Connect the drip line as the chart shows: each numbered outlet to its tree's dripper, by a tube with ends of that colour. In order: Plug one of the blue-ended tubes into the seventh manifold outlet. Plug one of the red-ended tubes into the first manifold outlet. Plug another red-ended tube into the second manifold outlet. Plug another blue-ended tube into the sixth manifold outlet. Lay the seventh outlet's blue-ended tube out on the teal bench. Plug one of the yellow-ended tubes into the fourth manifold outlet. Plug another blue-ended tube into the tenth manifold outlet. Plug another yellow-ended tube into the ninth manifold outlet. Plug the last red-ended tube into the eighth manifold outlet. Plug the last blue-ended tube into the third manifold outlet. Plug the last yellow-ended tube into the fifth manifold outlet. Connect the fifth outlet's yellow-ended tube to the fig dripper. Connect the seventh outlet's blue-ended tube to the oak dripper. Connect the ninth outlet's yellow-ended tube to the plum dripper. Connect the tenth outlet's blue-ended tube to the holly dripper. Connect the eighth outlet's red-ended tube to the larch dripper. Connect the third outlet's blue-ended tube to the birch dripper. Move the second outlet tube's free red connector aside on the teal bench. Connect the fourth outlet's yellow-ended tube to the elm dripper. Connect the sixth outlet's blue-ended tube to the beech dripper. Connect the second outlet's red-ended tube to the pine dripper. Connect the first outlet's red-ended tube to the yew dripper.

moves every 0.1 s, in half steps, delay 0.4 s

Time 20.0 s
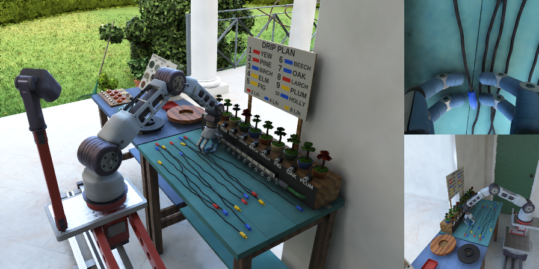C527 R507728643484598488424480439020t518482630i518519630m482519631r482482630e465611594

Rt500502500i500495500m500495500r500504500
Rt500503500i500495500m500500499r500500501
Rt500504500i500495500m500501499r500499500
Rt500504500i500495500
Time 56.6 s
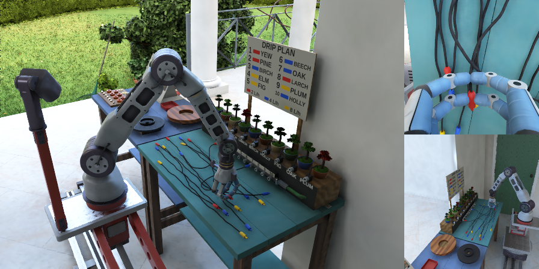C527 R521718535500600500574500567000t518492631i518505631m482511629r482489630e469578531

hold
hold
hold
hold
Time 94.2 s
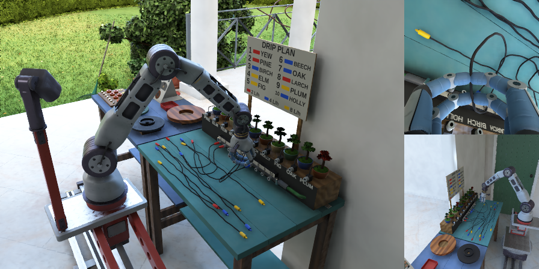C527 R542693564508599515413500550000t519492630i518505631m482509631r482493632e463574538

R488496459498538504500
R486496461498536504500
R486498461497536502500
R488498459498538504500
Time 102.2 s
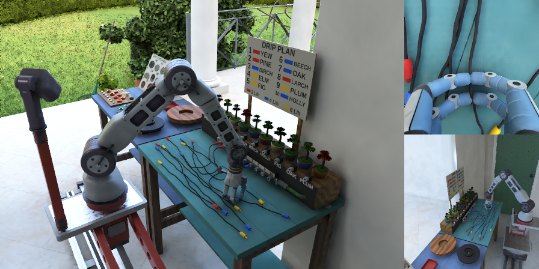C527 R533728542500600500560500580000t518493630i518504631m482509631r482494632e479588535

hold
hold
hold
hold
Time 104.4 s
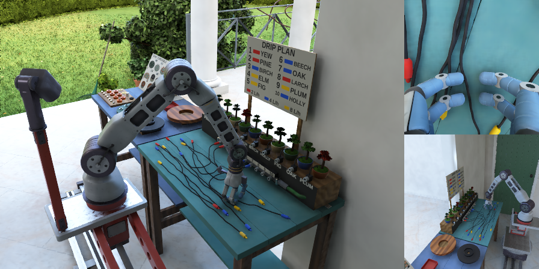C527 R533728542500600500560500580021t519481631i518519630m482519631r482481630e479588535

R514462499498506504500
R532456499495514506500
R552468499492522506500
R564488500489528508500
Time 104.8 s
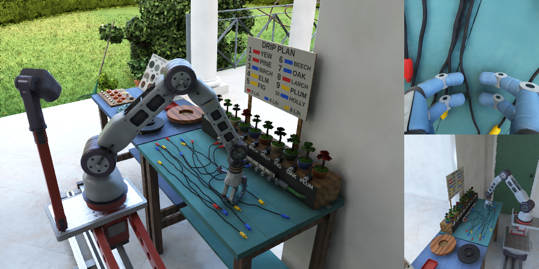C527 R533727542500600500560500580021t519481631i518519630m482518631r482481630e479587535

R572498499488530511500
R572498497489532513500
R568500495491530512500
R559502496493526510500
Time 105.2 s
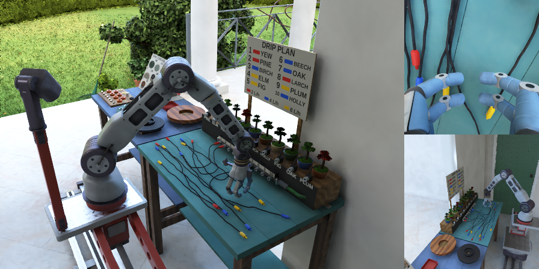C527 R539719542497600497567505574021t519481631i518519630m482518631r482481630e478587535

R542500499495518506500
R526500501497510502500
R513500501498504501500
hold
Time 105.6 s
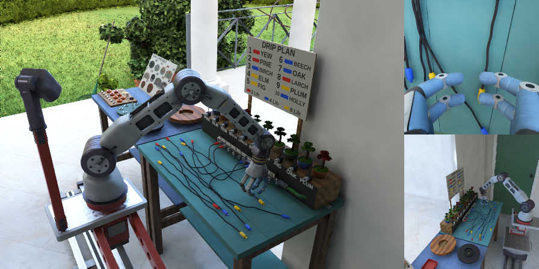C527 R554718541486599491581517557021t519481631i518519630m482518631r482481630e489599537

hold
hold
R497508500
R496520498500502500500
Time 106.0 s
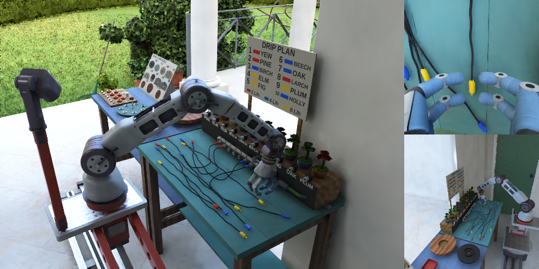C527 R560718541482598489585521549021t519481631i518519630m482518631r482481630e493606537

R495534496
R492540496500502500500
R493536498500502500500
R496526498
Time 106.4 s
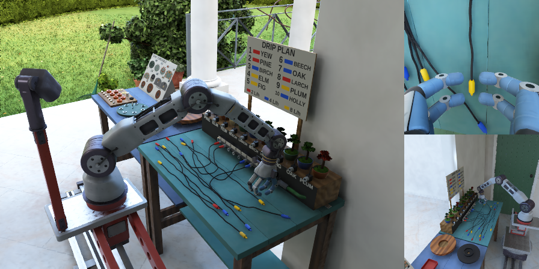C527 R560719541482598489585521549021t519481631i518519630m482518631r482481630e493606537

R499514498
Rm500501500
Rm500501501
hold
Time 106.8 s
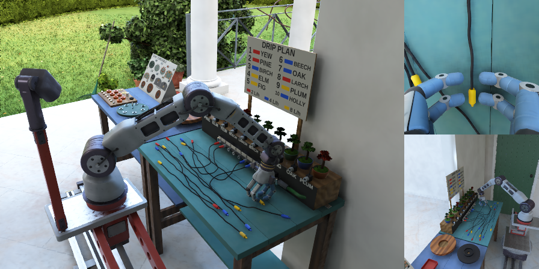C527 R559727540481598490586521547021t519481631i518519630m482518631r482481630e495609537

Rt500502500i500500501m500500501r500501500
R497504500500500500500t500505500i500496501m500496501r500505500
hold
Rt500504500i500496501m500496501r500505500
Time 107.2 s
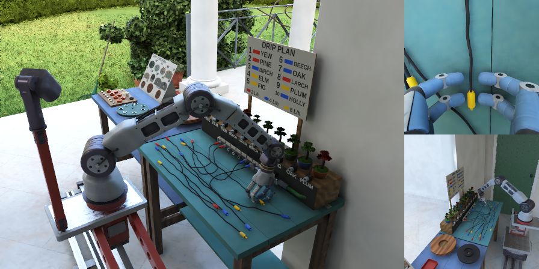C527 R559728540482598490586521547020t519481631i518518629m482518630r482481630e495610537

Rt500503500i500496501m500496501r500505500
Rt500503500i500496501m500496500r500505500
Rt500503500i500496501m500495500r500502500
Rt500504500i500495500m500501500r500499500
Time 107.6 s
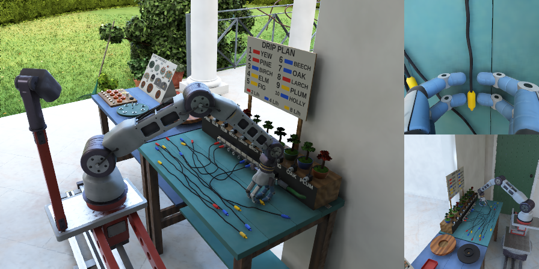C527 R559728540482598490586520547013t519485630i518515630m482515630r482484630e495610537

Rt500504500i500495500m500501500
Rt500504500i500495500
Rt500504500i500495500
Rt500504500i500495500
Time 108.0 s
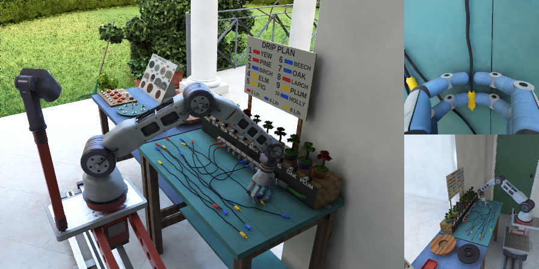C527 R559728540482598490586520547005t519489631i518511630m482512631r482488631e495610537

Rt500500499i500498499r500501500
Rt500507495i500489493m500490495r500510495
Rt500513490i500481486m500482489r500519489
Rt500517487i500476481m500477484r500523484
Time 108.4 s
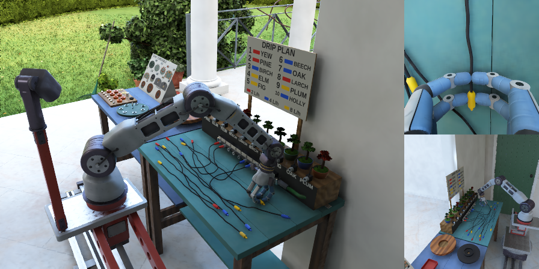C527 R559728540482598490586520547000t519492632i518507631m482513630r482486631e495609537

R499502498
R502490499
R504478502
R505464506500490497500
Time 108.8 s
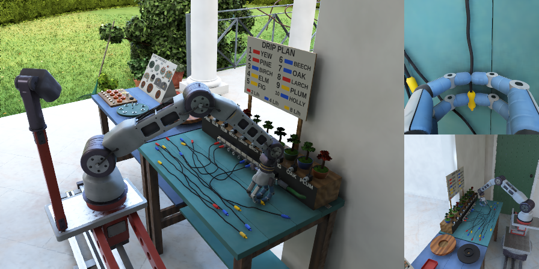C527 R559728540482598490586520547000t519493631i518507631m482511630r482488630e495610537

R502458509504480495500
R496466508505472494500
R493480508506468491500
R492486509507464490500
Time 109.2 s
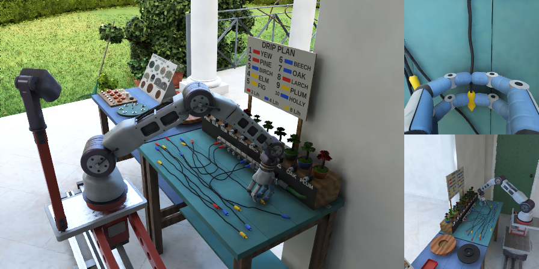C527 R559726540482598490586521547000t519493631i518507631m482511629r482488630e495609537

R492488509508464491500
R492488509510464493500
R492488509510464493500
R489488513508464494500
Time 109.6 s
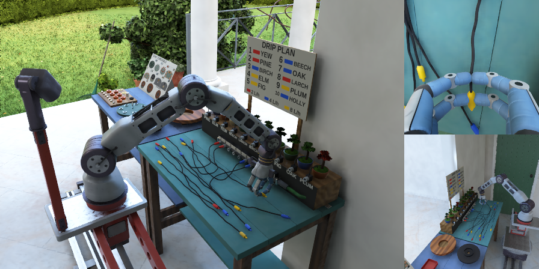C527 R559719542489599491576514563000t519493631i518507631m482511629r482488630e490601537

R488488521508464497500
R486490528506464498500
R485490533503464498500
R482492540502462499500
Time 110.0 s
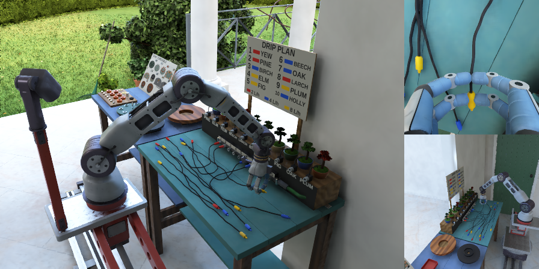C527 R557717544497600496557505582000t519493631i518507631m482510629r482488630e486595536

R482492546501462502500
R481492549501464502500
R480492550500464500500
R480492550500462500500
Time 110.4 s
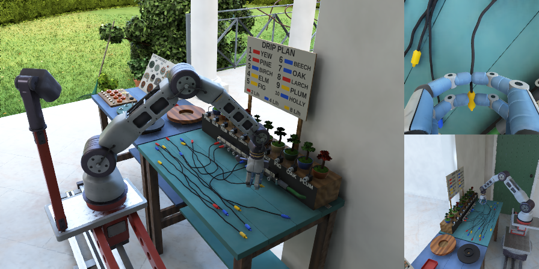C527 R555714549500600499534501594000t519493631i518507631m482510629r482488630e482592538

R481492551500462500500
R479492555500464500500
R472494563500462500500
R466496572500462500500
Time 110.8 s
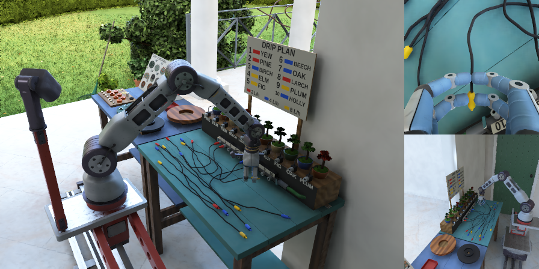C527 R551713560500600500507500600000t519493631i518507631m482510629r482488630e480590543

R459496582500464500500
R455498590501468502500
R453500592501474502500
R452504593500478500500
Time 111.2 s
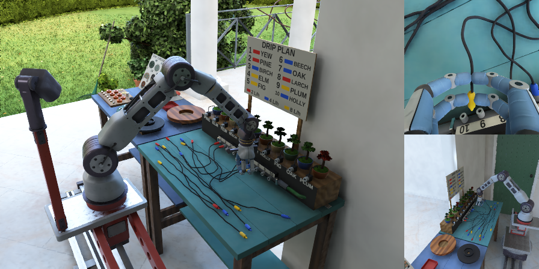C527 R546711572500600500479500598000t519493631i518507631m482510629r482488630e476588549

R448508595500482500500
R447514594502490499500
R452520590
R471528576
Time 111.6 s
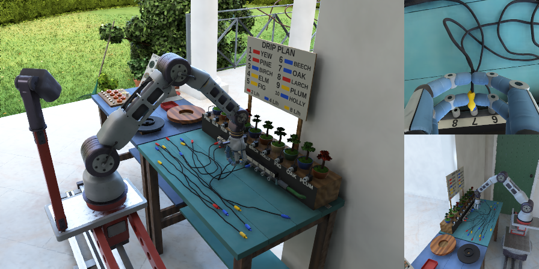C527 R537711590500600500456500590000t519493631i518507631m482510629r482488630e472588558

R495534558
R512530533501500502500
R516524518
R512512506
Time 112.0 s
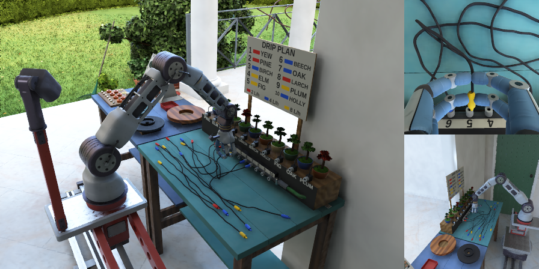C527 R526713610501600500449500586000t519493631i518507631m482510629r482488630e467589569

hold
R500500500
hold
hold
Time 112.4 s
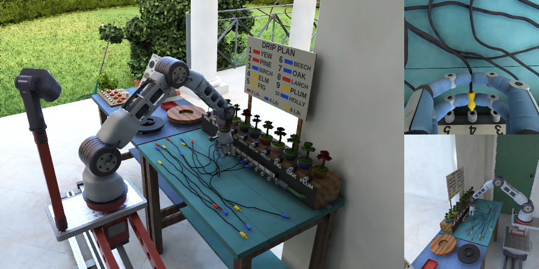C527 R527720618500600500448500586000t519493631i518507631m482510629r482488630e470596575

hold
hold
hold
hold
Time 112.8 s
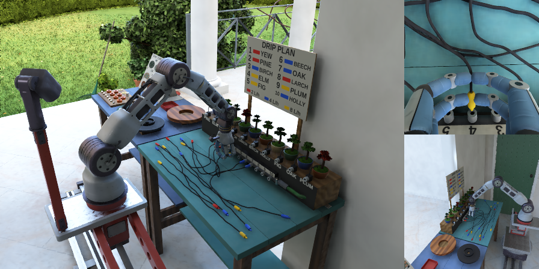C527 R528720619500600500449500586000t519493631i518507631m482510629r482488630e470597575

hold
hold
R507504502
R513506508
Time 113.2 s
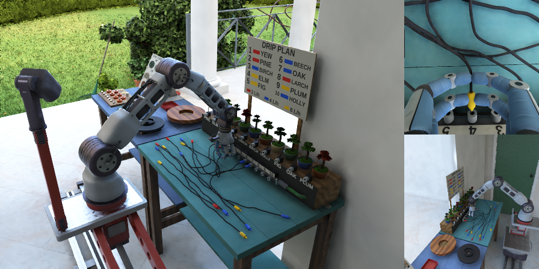C527 R528720619500600500449500586000t519493631i518507631m482510629r482488630e470597575

R514506509
R514504509
R513502508
R514500509m500478485
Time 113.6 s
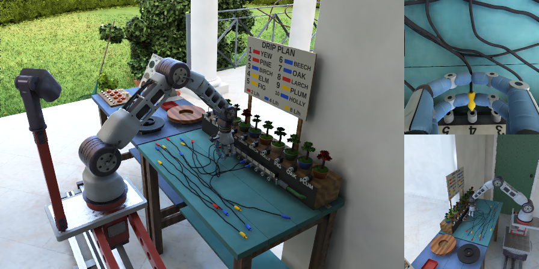C527 R528720619500600500449500586000t519493631i518507631m482510629r482488630e470597575

R514498509
R514498509
R513498508
hold
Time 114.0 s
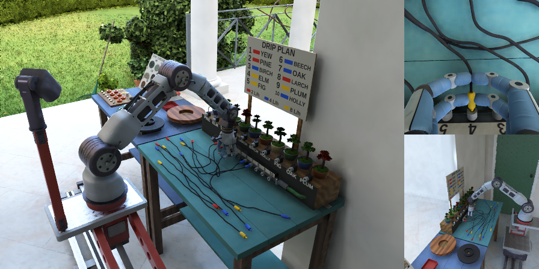C527 R531721621500600500448500586000t519493631i518507631m482511629r482489630e472600577

hold
R503498500
R498498497
hold
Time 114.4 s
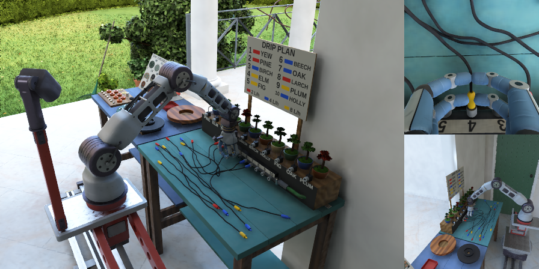C527 R533721622500600500448500586000t519493631i518507631m482510629r482489630e473601577

hold
hold
hold
Rt500514489i500479484m500480487r500520486
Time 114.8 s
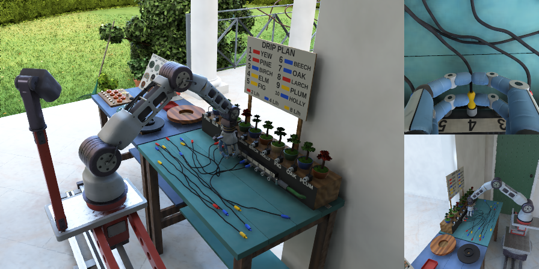C527 R533721622500600500448500586000t519493631i518507631m482511629r482489630e472601577

Rt500504494i500491492m500491494r500510493
Rt500493498i500506498m500503499r500498499
Rt500489500i500512500m500508501r500493501
Rt500488501i500514501m500509501r500492501
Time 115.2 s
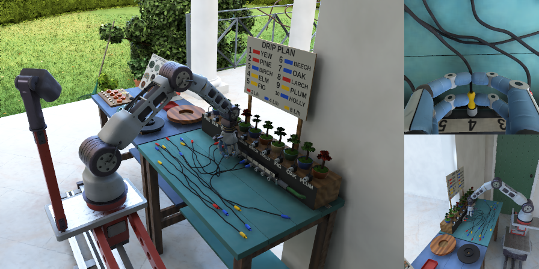C527 R533721622500600500448500586000t519493631i518507631m482511630r482489630e473601577

Rt500493501i500509502m500507502r500493501
Rt500498501i500503501m500503501r500497501
Rt500501500m500500501
R497492500i500499500m500499500r500501500
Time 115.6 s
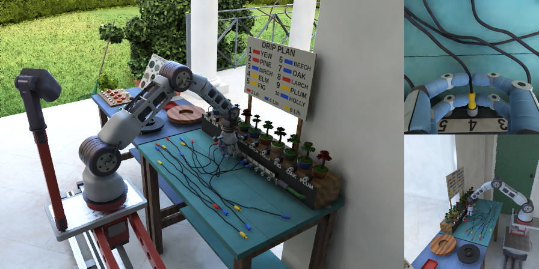C527 R532721621500600500448500586008t519487629i518511629m482513629r482487629e472601577

R496480498
R488464497500496500500
R476450495500490500500
R464454499501480502500
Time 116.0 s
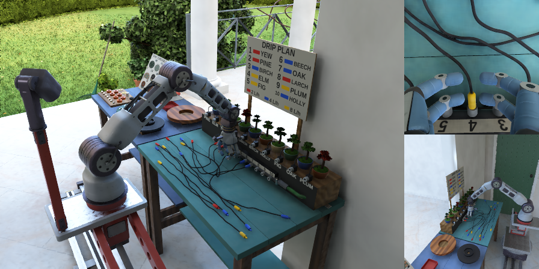C527 R532721621500600500449500586023t519481631i518519631m482519631r482481631e472600577

R456480505502470503500
R453502507504464505500
R452506508504462505500
R453506510504462505500
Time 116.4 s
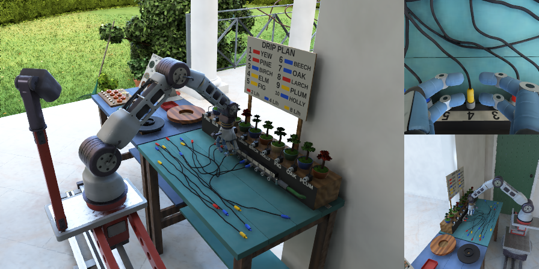C527 R530714621500600500446500584021t519481630i518519631m482519631r482481631e469595575

R454506512502462503500
R454508509504464505500
R453508510502464506500
R453508510502462506500
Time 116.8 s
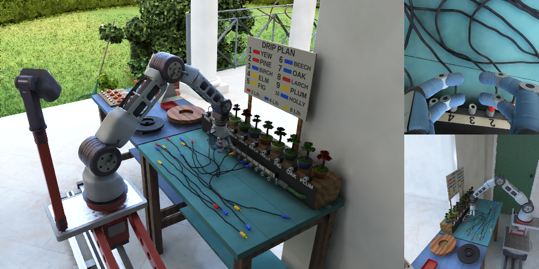C527 R520712622497600503427496568021t519481630i518519631m482519631r482481631e464590574

R453508510502462506500
R453506510501462504500
R453506510501464504500
R453506510502464506500
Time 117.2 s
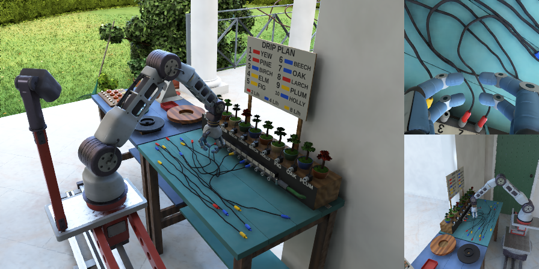C527 R510714624493600504411492546021t519481630i518519631m482519631r482481631e461588576

R454506512500462507500
R453508510499462506500
R453508510499462506500
R453506510499464506500
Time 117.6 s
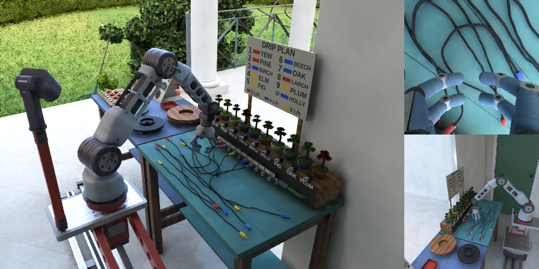C527 R499715627489599502403489519021t519481630i518519631m482519631r482481631e457587578

R451506511499464506500
R453508510499464506500
R457508509498466504500
R466506508498472504500
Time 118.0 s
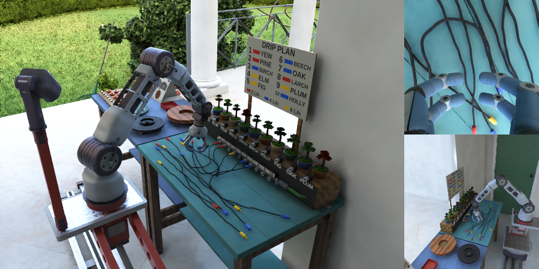C527 R489716629484599499402484492021t519481630i518519631m482519631r482481631e454587581

R476502505500482503500
R488500504500490503500
R494500502
hold
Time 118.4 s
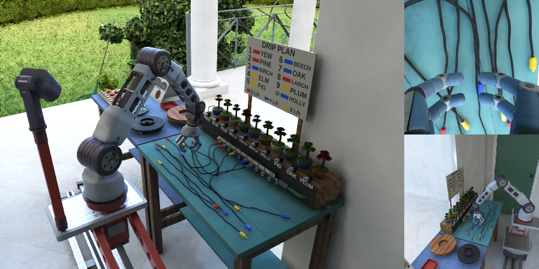C527 R480718631482598493408481467021t519481630i518519631m482519631r482481631e450588585

hold
hold
hold
hold
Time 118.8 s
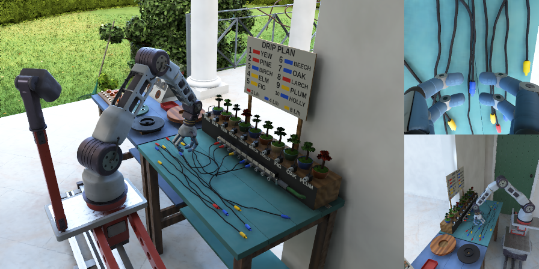C527 R476718632481598491412479458021t519481630i518519631m482519631r482481631e449588586

hold
hold
R500500500502500496500
R497500500504502492500
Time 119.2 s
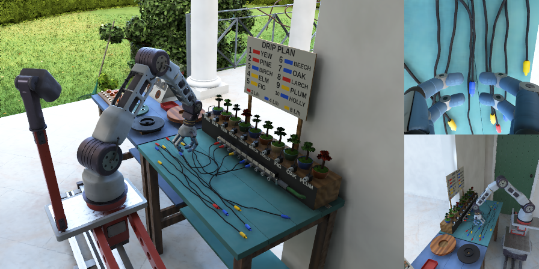C527 R476718632481598491412479458021t519481630i518519631m482519631r482481631e449588586

R492498499507502485500
R490500497509502481500
R488500497511504474500
R488500497513504471500
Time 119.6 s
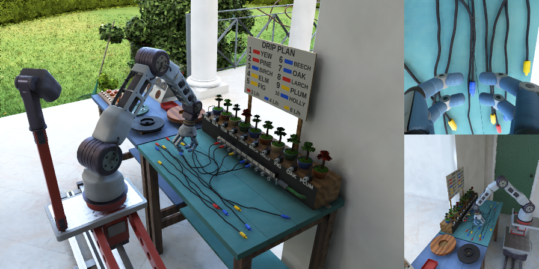C527 R476718632482598492411480458021t519481630i518519631m482519631r482481631e449588586

R486500498513502473500
R489500498511502477500
R492500499508502484500
R493500500504502489500
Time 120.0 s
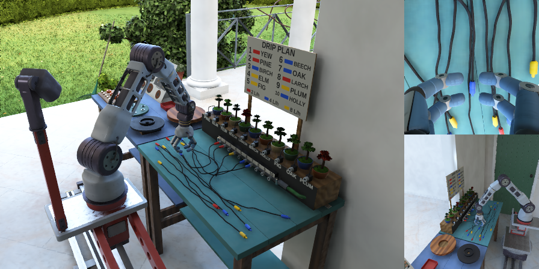C527 R475719631495600498409495460021t519481630i518519631m482519631r482481631e443583584

hold
R500500500502500499500
R502500499
hold
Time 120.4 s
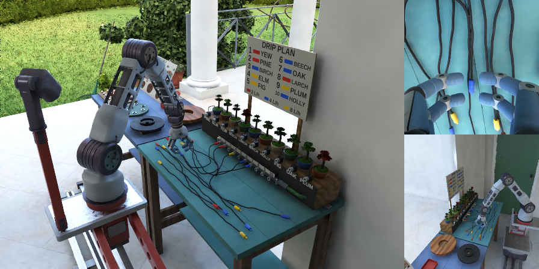C527 R473719631512599505409513461021t519481630i518519631m482519631r482481631e437579582

R500502500
R501510502
R503520500500502500500
R506532501
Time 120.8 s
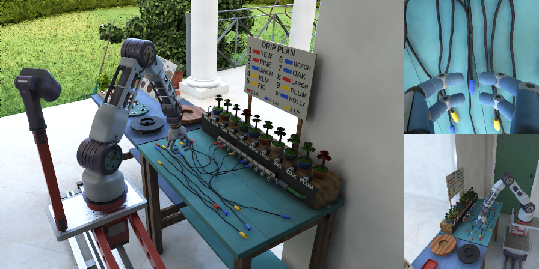C527 R473719631514599506409516462021t519481630i518519631m482519631r482481631e436578582

R506540501500502500500
R506538501
R503528500500502500500
R503514500
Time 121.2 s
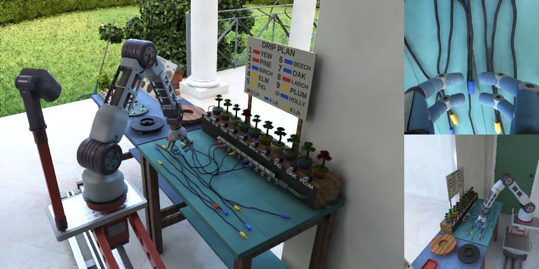C527 R473721631514599506409516462021t519481630i518519631m482519631r482481631e437580583

R500508500
hold
hold
Ri500501502
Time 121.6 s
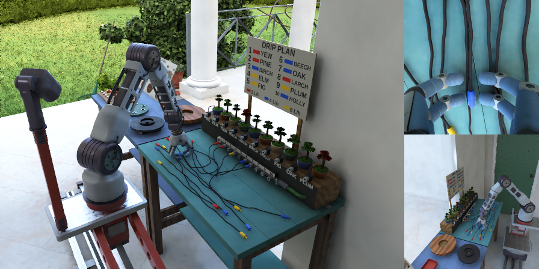C527 R474728631514599506408515463021t519481630i518518630m482519631r482481631e440584587

hold
hold
Ri500501502
Rt500503500i500498501m500497500r500504500
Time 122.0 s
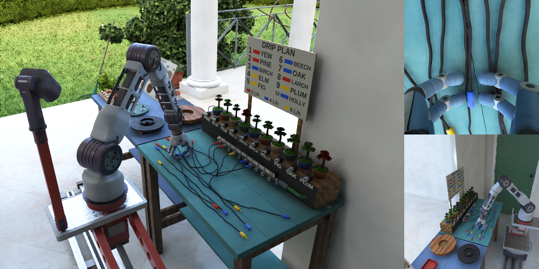C527 R474728631514599506408515464021t519481630i518518630m482518630r482481631e440584587

Rt500505500i500496501m500495500r500505500
Rr500505500
Rt500504500i500496501m500495500r500505500
Ri500496500m500495500r500505500
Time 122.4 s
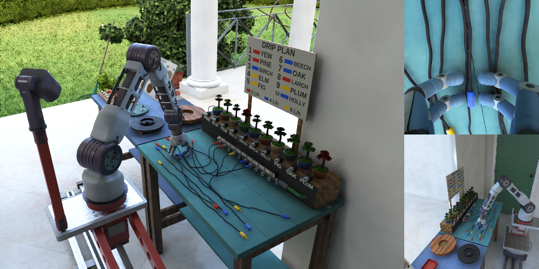C527 R474728631514599505408515464020t519482630i518518630m482518630r482481631e440584587

Rt500503500i500500501m500495500r500505500
Rt500503500i500501500m500495500r500505500
Rt500503500i500501500m500497499r500499500
Rt500503500m500499499
